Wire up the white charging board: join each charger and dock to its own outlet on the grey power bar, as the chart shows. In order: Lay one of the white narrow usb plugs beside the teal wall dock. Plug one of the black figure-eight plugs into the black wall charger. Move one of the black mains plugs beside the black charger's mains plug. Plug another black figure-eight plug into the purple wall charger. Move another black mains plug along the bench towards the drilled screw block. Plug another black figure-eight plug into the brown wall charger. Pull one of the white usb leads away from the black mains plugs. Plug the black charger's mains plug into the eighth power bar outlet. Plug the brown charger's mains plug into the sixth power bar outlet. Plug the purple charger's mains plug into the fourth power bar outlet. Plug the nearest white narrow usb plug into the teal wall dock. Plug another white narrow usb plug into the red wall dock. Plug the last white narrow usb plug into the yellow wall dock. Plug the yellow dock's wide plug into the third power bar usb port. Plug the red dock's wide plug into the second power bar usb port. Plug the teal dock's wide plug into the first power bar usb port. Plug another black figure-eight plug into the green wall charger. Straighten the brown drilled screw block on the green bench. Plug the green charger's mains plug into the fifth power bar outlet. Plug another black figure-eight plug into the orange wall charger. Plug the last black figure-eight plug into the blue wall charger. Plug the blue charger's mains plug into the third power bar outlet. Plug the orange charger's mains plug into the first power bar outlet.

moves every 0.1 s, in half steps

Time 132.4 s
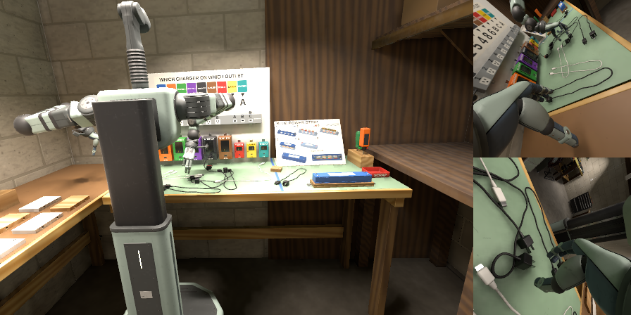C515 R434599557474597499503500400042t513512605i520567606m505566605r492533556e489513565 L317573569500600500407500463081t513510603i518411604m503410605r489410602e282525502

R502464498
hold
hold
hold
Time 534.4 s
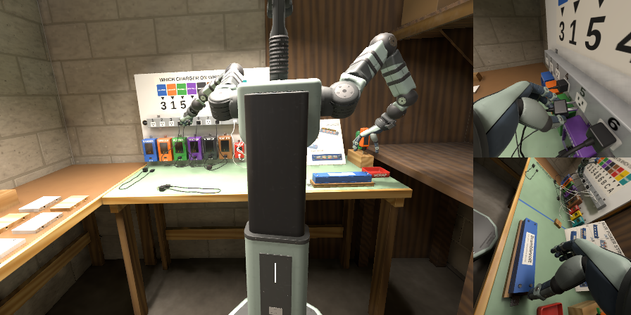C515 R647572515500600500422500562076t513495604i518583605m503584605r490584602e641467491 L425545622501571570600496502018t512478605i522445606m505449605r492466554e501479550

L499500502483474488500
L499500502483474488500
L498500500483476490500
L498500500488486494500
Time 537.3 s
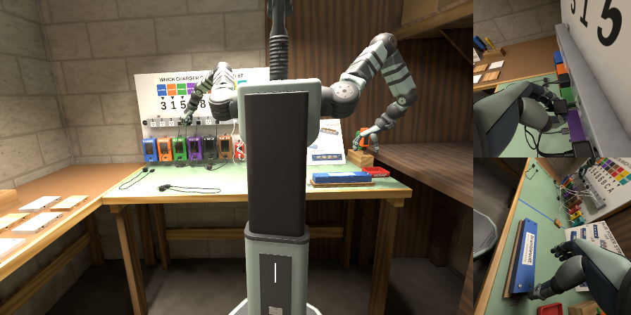C515 R647572515500600500422500562076t513495604i518583605m503584605r490584602e641467491 L425545625507583555592473528018t512478605i522445606m505449605r492466554e487477550

hold
L500502500
L500500502500500498500
L501498504
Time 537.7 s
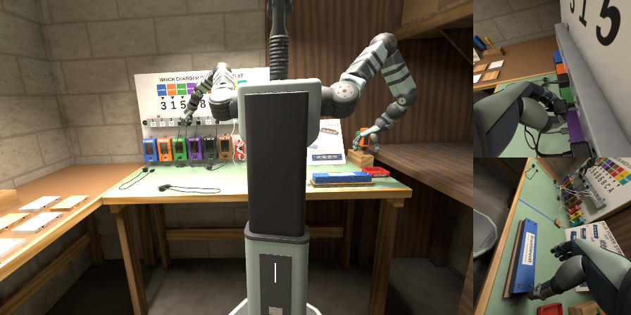C515 R647572515500600500422500562076t513495604i518583605m503584605r490584602e641467491 L425546626508583555592473529018t512478605i522445606m505449605r492466554e486478550

L499498506
L502498508500500502500
L501498506
hold
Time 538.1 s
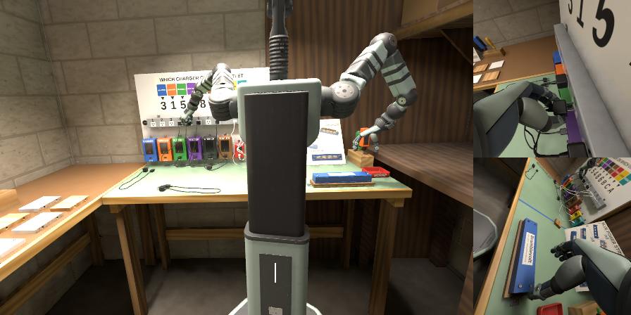C515 R647572515500600500422500562076t513495604i518583605m503584605r490584602e641467491 L425545627507583555592473529018t511478605i522445606m505449605r492466554e486479551

hold
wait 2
L501498504
L502498508502502500500
L503498512502504500500
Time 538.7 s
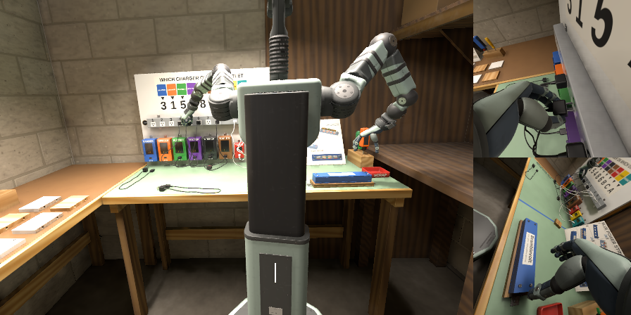C515 R647572515500600500422500562076t513495604i518583605m503584605r490584602e641467491 L425546627508583555592473529018t511478605i522445606m504448605r492466554e485479551

L503498514
hold
hold
hold
L505496511501502496500
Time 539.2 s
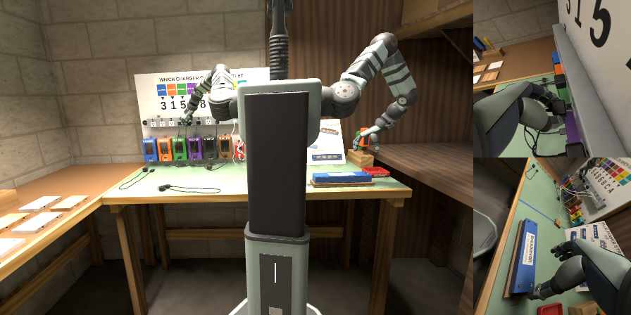C515 R647572515500600500422500562076t513495604i518583605m503584605r490584602e641467492 L425546628508583555592473528018t510477605i521445606m504448605r492466554e484480551

hold
L505494511502504501500t503496500m501502500
L507494511502504510500i498506499
L507496513504504507500
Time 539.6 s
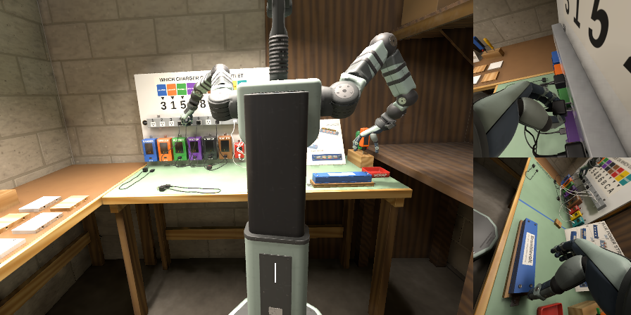C515 R647572515500600500422500562076t513495604i518583605m503584605r490584602e641467492 L425545628509584554592472528018t510477605i521444607m504448605r492466554e485480551

L505496513504504499500
hold
L503496512501502498500t502497499
hold
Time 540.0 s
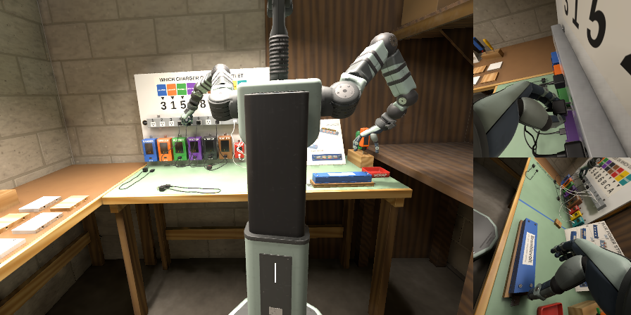C515 R647572514500600500422500562076t513495604i518583605m503584605r490584602e641467492 L425545628508583554592473527019t511477605i521444607m504447605r492466554e484480551

Lt502497499
L504498509t502498500i499505499m501501500
L501498506t501499500i500502500m500501500
L500498500t500501500i500499500m500499500
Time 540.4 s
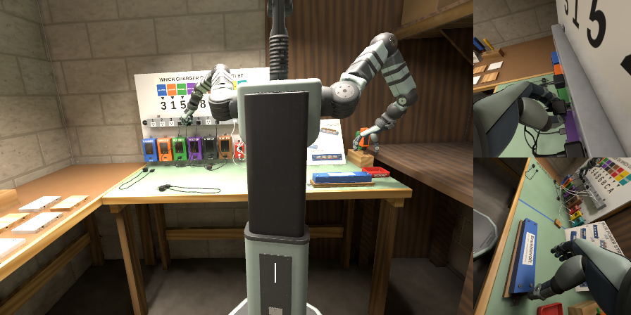C515 R647572515500600500422500562076t513495604i518583605m503584605r490584602e641467492 L425545628508583554592473527019t511477605i521444607m504448605r492466554e484480551

hold
L500498500502502501500t500501500i500499500m500498500
L499500496508510508500t500501500i500499500e525504502
L500500490516516515500t500503500i499497499m500496500
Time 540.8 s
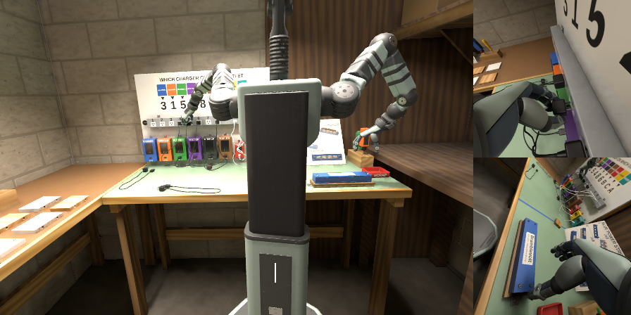C515 R647572515499600500422500562076t513495604i518583605m503584605r490584602e641467491 L426545628508583555593473526021t511478605i521442607m504447605r492466554e487479551

L499500486519520520500t501506500i499493499m501491501
L498498482520520522500t501507500i499494499m501487501r500500501
L498500482518520523500t501504499i500497499m501493500
L498500482517518521500t501501500i500500499m501498500r500500501
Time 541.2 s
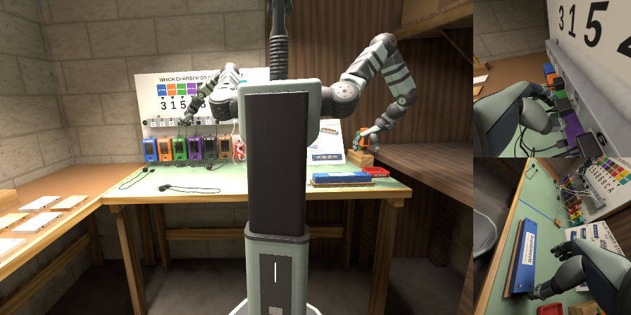C515 R647572515499600500422500562076t513495604i518583605m503584605r490584602e641467491 L425545625505575566599487508036t512484605i520436606m505436605r492466555e496479550

L498502482517520521500
L498502484517518519500i500501500
L499500488511512512500m500501500
hold
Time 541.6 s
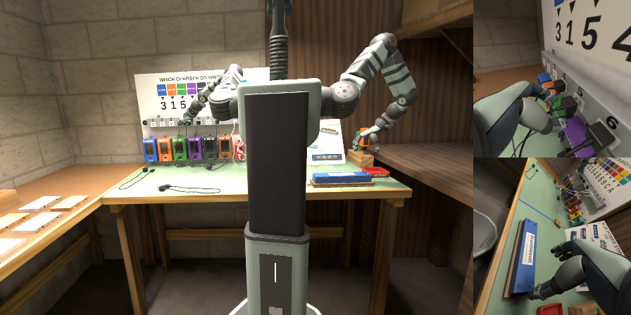C515 R647572515500600500422500562076t513495604i518583605m503584605r490584602e641467491 L425545623504569572600499495034t512484605i520437605m505437605r492466555e500480550

hold
hold
L498500499t500496500i500504500m500503500
L498500499502498501500t500494500i500505500m500505500
Lt500494500i500506500m500505500
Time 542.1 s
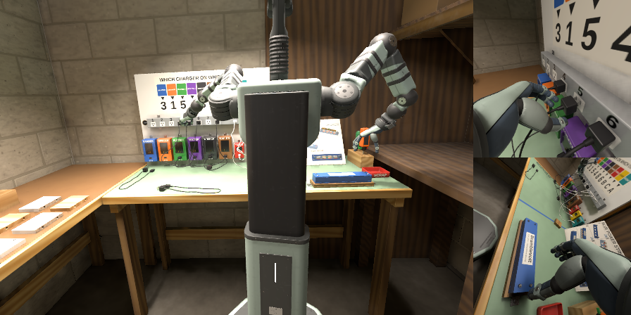C515 R647572515500600500422500562076t513495604i518583605m503584605r490584602e641467491 L425545623504568573600500495029t512481605i520440605m505440605r492466555e500480550

Lt500494500i500506500m500505500
Lt500495500i500506500m500505500
L498500499t500495500i500506500m500505500
L499500504t500495500i500506500m500505500
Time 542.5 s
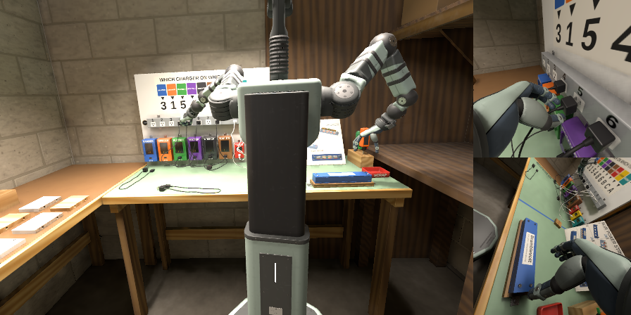C515 R647572515499600500422500562076t513495604i518583605m503584605r490584602e641467491 L425545623503568573600500495016t512475605i520447606m505446605r492466555e500481550

L501500512t500495500i500501500m500505500
L504500518t500496500m500505500
L508500525t501491497i499505498m500503498
L511500528t502483493i499509497m500506496r500500498
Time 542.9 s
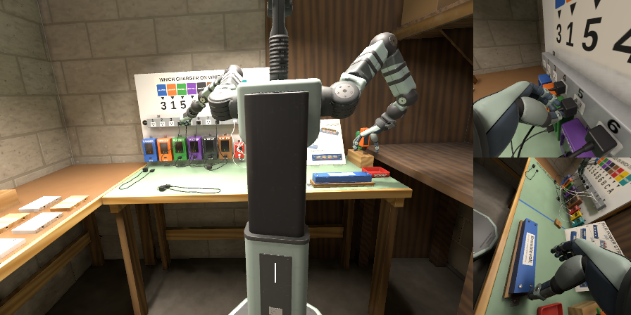C515 R647572514500600500422500562076t513495604i518583605m503584605r490584602e641467492 L424545624502568573600501497007t512470605i519450605m505452605r492466555e499482551

L513500532t503479490i499513496m499508495
L518504535t503477489i498514495m499508496r500500498
L521508538t504474487i498516494m499507497r500500498
L520508541r500500498
